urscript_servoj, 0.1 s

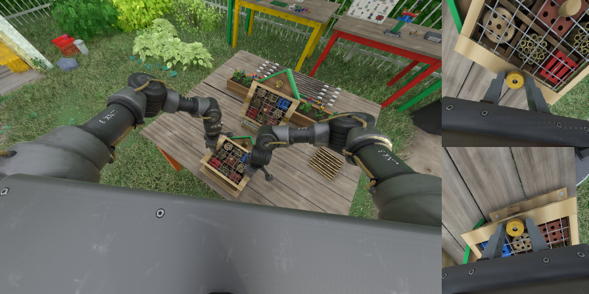R joints 65 16 -110 99 -67 -28 118, 383 -115 117, 0 0 -100, -80 60 0, 38. L joints 74 6 -119 73 -57 -7 -121, 505 96 119, 0 0 -100, -99 16 0, 38. Torso joints 910. Base. Camera 114 8 848, 48 6 -88, 12 -99 0
servoj([1.1374, 0.2735, -1.9211, 1.7278, -1.1617, -0.4864, 2.0678]) # right
rq_move(167) # right
servoj([1.2870, 0.1055, -2.0714, 1.2670, -0.9898, -0.1191, -2.1047]) # left
rq_move(168) # left
set_torso([0.910])
set_base([0.000, 0.000, 0.0000])

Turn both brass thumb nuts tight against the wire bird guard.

servoj([1.1723, 0.2597, -1.9802, 1.7353, -1.1152, -0.4632, 1.6262]) # right
servoj([1.2347, 0.1321, -1.9533, 1.2547, -1.0677, -0.1962, -1.6842]) # left
set_base([0.000, 0.000, 0.0005])
